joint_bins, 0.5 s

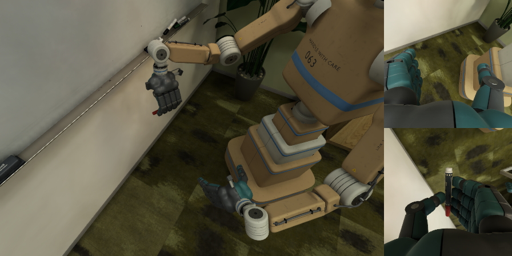R joints 50 16 62 30 -103 -103, 669 -204 766, 5 22 -97, -41 89 18, 11, tips 0 -19 178, 43 18 183, 14 18 183, -14 18 183, -43 18 183. L joints 17 23 76 75 -89 15, 497 179 654, 3 -79 -61, -97 -18 19, 155, tips 0 92 181, 43 -89 184, 14 -89 184, -14 -89 184, -43 -89 184. Torso joints 415. Camera 718 432 1478, -16 -55 -82, -96 27 1

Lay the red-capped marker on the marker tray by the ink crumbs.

152 136 124 75 120 80 0 128 128 128 128 128 128 128 128 128 128 128 128 128 128 128 128 128 128 128 128 128 252 128 128 128 128 128 128 128 128 128 128 128 128 128 128 128 128
